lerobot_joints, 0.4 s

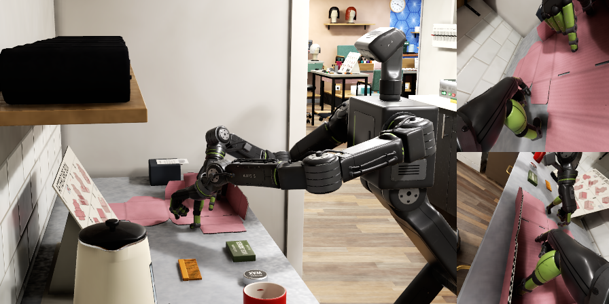R joints 43 26 -23 88 65 -91 -41, 526 -157 12, 2 0 -100, 35 94 1, 74, tips 15 -14 122, 14 105 124, 7 44 74, -10 40 66, -21 39 59. L joints 79 23 -88 68 83 -36 -14, 642 29 7, 24 -6 -97, -54 82 -18, 35, tips 14 -13 111, 15 -82 112, 6 -43 74, -10 -40 66, -22 -39 59. Torso joints 395. Base. Camera 815 1769 576, -17 -97 -20, -99 17 0
{"right_j1.pos": 43.4, "right_j2.pos": 25.6, "right_j3.pos": -22.7, "right_j4.pos": 88.2, "right_j5.pos": 65.2, "right_j6.pos": -91.1, "right_j7.pos": -40.5, "right_grip.pos": 77, "right_thumb_x.pos": 14.6, "right_thumb_y.pos": -14.3, "right_thumb_z.pos": 122.3, "right_index_x.pos": 14.4, "right_index_y.pos": 105.4, "right_index_z.pos": 123.7, "right_middle_x.pos": 6.5, "right_middle_y.pos": 43.7, "right_middle_z.pos": 73.8, "right_ring_x.pos": -9.9, "right_ring_y.pos": 40.1, "right_ring_z.pos": 65.6, "right_little_x.pos": -21.3, "right_little_y.pos": 38.9, "right_little_z.pos": 59.3, "left_j1.pos": 78.8, "left_j2.pos": 23.3, "left_j3.pos": -88.3, "left_j4.pos": 68.2, "left_j5.pos": 82.6, "left_j6.pos": -35.5, "left_j7.pos": -14.3, "left_grip.pos": 36, "left_thumb_x.pos": 14.0, "left_thumb_y.pos": -12.9, "left_thumb_z.pos": 111.5, "left_index_x.pos": 15.2, "left_index_y.pos": -81.8, "left_index_z.pos": 112.4, "left_middle_x.pos": 6.0, "left_middle_y.pos": -43.2, "left_middle_z.pos": 74.2, "left_ring_x.pos": -10.0, "left_ring_y.pos": -40.0, "left_ring_z.pos": 66.0, "left_little_x.pos": -21.6, "left_little_y.pos": -39.3, "left_little_z.pos": 59.3, "t1.pos": 395.3, "forward.pos": 0.0, "left.pos": 0.0, "turn_left.pos": 0.0}

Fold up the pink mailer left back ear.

{"right_j1.pos": 42.4, "right_j2.pos": 25.4, "right_j3.pos": -23.1, "right_j4.pos": 86.9, "right_j5.pos": 64.8, "right_j6.pos": -90.3, "right_j7.pos": -41.6, "right_grip.pos": 61, "right_thumb_x.pos": 14.9, "right_thumb_y.pos": -9.8, "right_thumb_z.pos": 124.1, "right_index_x.pos": 14.8, "right_index_y.pos": 105.5, "right_index_z.pos": 123.9, "right_middle_x.pos": 6.5, "right_middle_y.pos": 43.7, "right_middle_z.pos": 73.9, "right_ring_x.pos": -9.9, "right_ring_y.pos": 40.1, "right_ring_z.pos": 65.4, "right_little_x.pos": -21.0, "right_little_y.pos": 39.0, "right_little_z.pos": 59.2, "left_j1.pos": 78.6, "left_j2.pos": 22.5, "left_j3.pos": -88.3, "left_j4.pos": 67.4, "left_j5.pos": 82.5, "left_j6.pos": -35.4, "left_j7.pos": -14.4, "left_grip.pos": 38, "left_thumb_x.pos": 17.3, "left_thumb_y.pos": -10.6, "left_thumb_z.pos": 112.5, "left_index_x.pos": 15.2, "left_index_y.pos": -82.0, "left_index_z.pos": 113.2, "left_middle_x.pos": 6.0, "left_middle_y.pos": -43.3, "left_middle_z.pos": 74.8, "left_ring_x.pos": -10.1, "left_ring_y.pos": -39.9, "left_ring_z.pos": 66.5, "left_little_x.pos": -21.2, "left_little_y.pos": -39.0, "left_little_z.pos": 60.1, "t1.pos": 394.5, "forward.pos": 0.0, "left.pos": 0.1, "turn_left.pos": 0.0}
